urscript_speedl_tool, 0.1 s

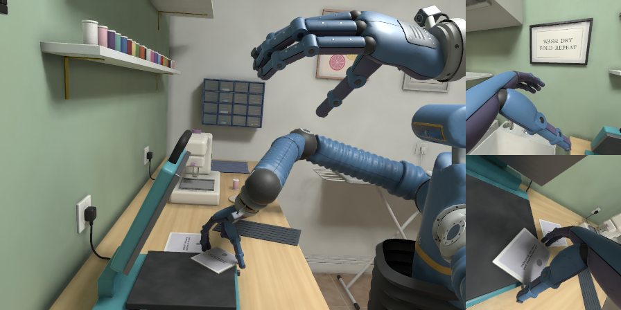R 3 444 847, 0 100 0, -74 0 67, 115, tips 15 -23 140, 24 106 142, 6 107 142, -9 31 70. L 79 -3 434, -72 53 44, 68 43 59, 116, tips 15 27 139, 23 -111 142, 6 -111 142, -11 -111 137. Camera 508, 1 20 98, 100 -6 0

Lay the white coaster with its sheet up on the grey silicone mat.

speedl(in_tool([0.000, 0.000, 0.000, 0.00, 0.00, 0.00]), a=5) # right
rq_move(30) # right
set_thumb([0.000, 0.010, 0.000]) # right
set_index([0.000, -0.014, 0.000]) # right
set_middle([0.000, -0.010, 0.000]) # right
set_ring([0.000, 0.000, 0.000]) # right
speedl(in_tool([0.000, 0.000, 0.000, 0.00, 0.00, 0.00]), a=5) # left
rq_move(0) # left
set_thumb([0.000, 0.000, 0.000]) # left
set_index([0.000, 0.000, 0.000]) # left
set_middle([0.000, 0.000, 0.000]) # left
set_ring([0.000, 0.000, 0.000]) # left
